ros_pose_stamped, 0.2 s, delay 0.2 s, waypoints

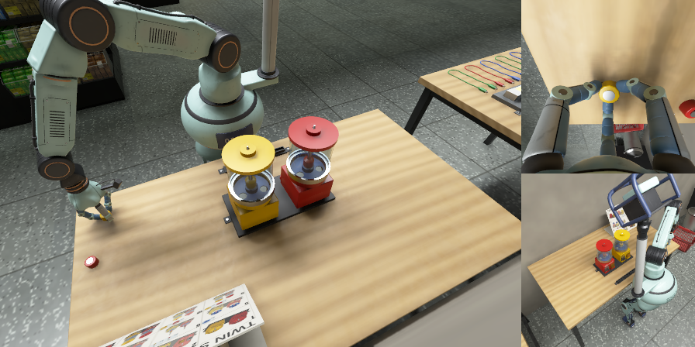R 178 -501 18, 0 0 -100, 86 -51 0, 25, tips 0 -19 146, 18 11 146, -18 10 146. Base. Camera 793 -185 718, -61 24 -76, 39 92 -3
pose: {position: {x: 0.1782, y: -0.5011, z: 0.0179}, orientation: {x: 0.869, y: 0.495, z: 0.002, w: 0.000}}
gripper: {position: 0.0245}
thumb: {thumb_x: 0.0000, thumb_y: -0.0190, thumb_z: 0.1463}
index: {index_x: 0.0181, index_y: 0.0113, index_z: 0.1457}
middle: {middle_x: -0.0179, middle_y: 0.0099, middle_z: 0.1457}
base: {forward: 0.0000, left: 0.0000, turn_left: 0.000}

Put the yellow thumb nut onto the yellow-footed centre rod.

pose: {position: {x: 0.1862, y: -0.4819, z: 0.0423}, orientation: {x: 0.832, y: 0.554, z: 0.002, w: 0.000}}
gripper: {position: 0.0095}
thumb: {thumb_x: 0.0000, thumb_y: 0.0000, thumb_z: 0.1367}
index: {index_x: -0.0052, index_y: -0.0026, index_z: 0.1311}
middle: {middle_x: 0.0051, middle_y: -0.0027, middle_z: 0.1328}
base: {forward: -0.0001, left: -0.0004, turn_left: 0.000}
